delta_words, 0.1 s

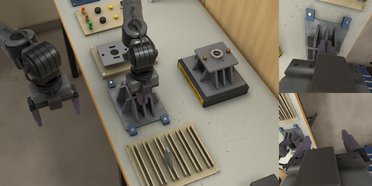R -224 824 594, 0 100 0, -93 0 -37, 94. L 4 991 774, 1 100 0, -93 1 -37, 7. Base. Camera 1070, 0 78 63, 100 1 0

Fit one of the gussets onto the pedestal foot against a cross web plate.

R right 0 L down 4 near 1 close 7 B500500500
